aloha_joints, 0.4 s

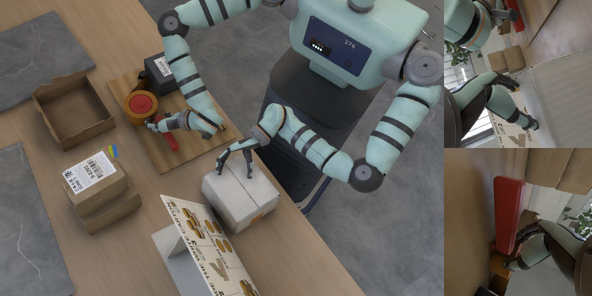R joints 65 52 -90 101 86 -145 133, 449 -354 57, -31 -76 -57, 93 -38 0, 46, tips 12 10 105, 18 68 106, 3 69 105. L joints 69 21 -86 106 27 -105 64, 476 -40 116, 73 40 -56, -51 86 -5, 76, tips 13 5 104, 18 -83 106, 4 -83 106. Torso joints 239. Base. Camera 998 182 1282, -42 -23 -88, -60 80 8
[1.210, 0.358, -1.507, 1.853, 0.476, -1.826, 1.117, 0.94, 0.013, 0.005, 0.104, 0.018, -0.083, 0.106, 0.004, -0.083, 0.106, 1.138, 0.903, -1.577, 1.756, 1.495, -2.539, 2.321, 0.57, 0.012, 0.010, 0.105, 0.018, 0.068, 0.106, 0.003, 0.069, 0.105, 0.239, 0.000, 0.000, 0.000]

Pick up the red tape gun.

[1.211, 0.356, -1.511, 1.844, 0.479, -1.817, 1.114, 0.98, 0.018, 0.007, 0.104, 0.021, -0.085, 0.105, 0.004, -0.082, 0.105, 1.100, 0.884, -1.581, 1.716, 1.398, -2.465, 2.273, 0.57, 0.012, 0.010, 0.104, 0.019, 0.068, 0.105, 0.003, 0.069, 0.106, 0.239, 0.000, 0.000, 0.000]
